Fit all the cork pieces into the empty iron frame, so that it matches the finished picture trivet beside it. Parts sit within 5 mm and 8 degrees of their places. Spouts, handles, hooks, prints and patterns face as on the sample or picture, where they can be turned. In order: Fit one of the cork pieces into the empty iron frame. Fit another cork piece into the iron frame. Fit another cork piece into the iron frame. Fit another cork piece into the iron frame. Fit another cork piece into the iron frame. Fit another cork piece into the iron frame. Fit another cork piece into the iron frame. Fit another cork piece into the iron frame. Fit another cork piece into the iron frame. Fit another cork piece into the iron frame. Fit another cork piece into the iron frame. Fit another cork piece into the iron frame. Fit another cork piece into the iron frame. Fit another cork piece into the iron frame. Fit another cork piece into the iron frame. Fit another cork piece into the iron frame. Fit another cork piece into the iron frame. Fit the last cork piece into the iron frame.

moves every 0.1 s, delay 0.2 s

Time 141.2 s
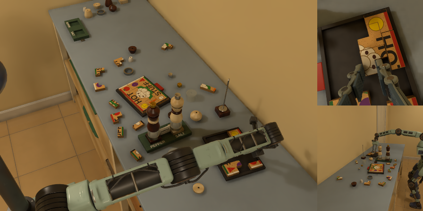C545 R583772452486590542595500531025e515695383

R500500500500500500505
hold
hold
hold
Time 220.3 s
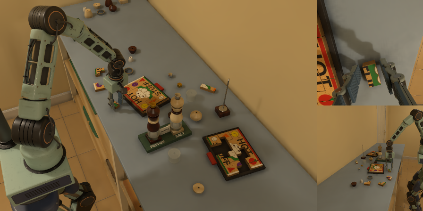C545 R450774524492599509430500429031e410638482

hold
hold
R499500500500500500495
hold
R500500500
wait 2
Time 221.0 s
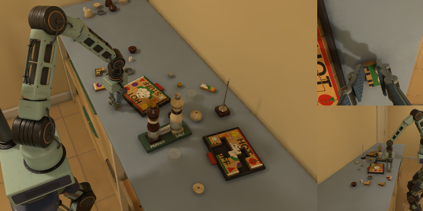C545 R450774524492599509430500429025e410638482

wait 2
R501493500
R502485500500498501500
R509480500500493501500
R517479500500487502500
R521480500500484502500
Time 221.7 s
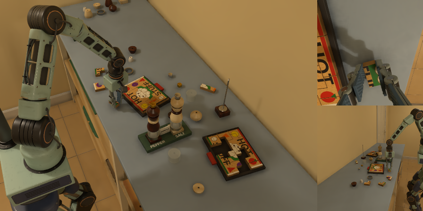C545 R450770524491599509432500427025e410636480

R522483500500482501500
R522486501500481500500
R522488501500481499500
R527487500501481499500e511504502
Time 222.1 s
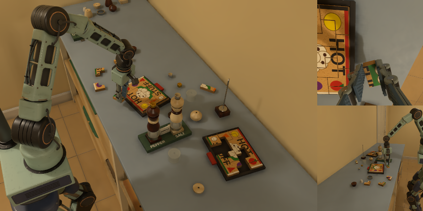C545 R459762524487599506452499412025e416636478

R533485500501481499500e515506502
R538486499501482499500e520508501
R540487499501482499500
R542487498501481499500
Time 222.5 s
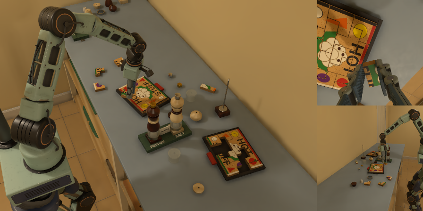C545 R472756524487599503479500402025e423639479

R542489497500481498500
R542491497501482498500
R543492495501482499500
R543493493501481499500
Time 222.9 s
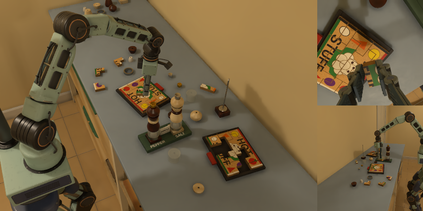C545 R490751523488599500507500400025e433644479

R541495492500481499500
R540495490500481498500
R539497489501482498500
R538498486501482499500
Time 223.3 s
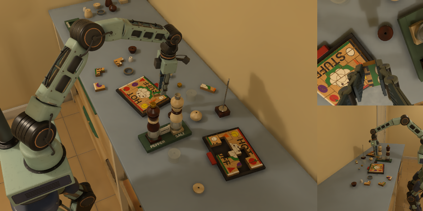C545 R508748520490599497535501406025e445652478

R537500485500481499500
R536501483500481499500
R534502482500482499500
R533502479500481499500
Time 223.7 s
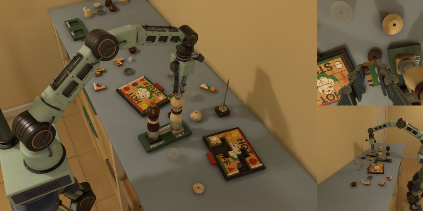C545 R525747513492600495560500420025e456661475

R531504477500481499500
R529505475500481500500
R528506474499482500500
R526507472499482499500
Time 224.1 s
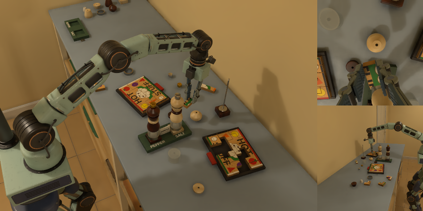C545 R538748504494600493580500440025e465669470

R523507470500481499500
R521507469500481499500
R521509468499481499500
R519511468499481500500
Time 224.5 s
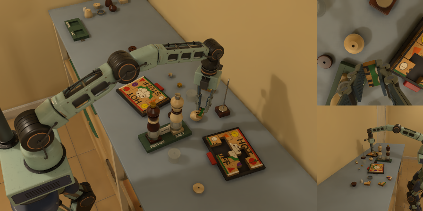C545 R549751491497600491594500465025e471674464

R518511467499481500500
R517512466499482500500
R515513466499482500500
R515515468499481499500
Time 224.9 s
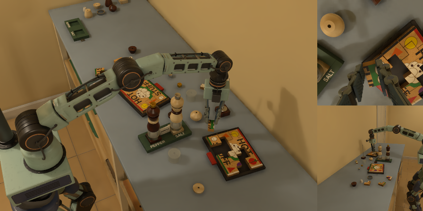C545 R557756477500599489600500493025e475676457

R514515469499481499500
R512513474500485500500e505505490
R509511480500488500500
R507509486499491500500
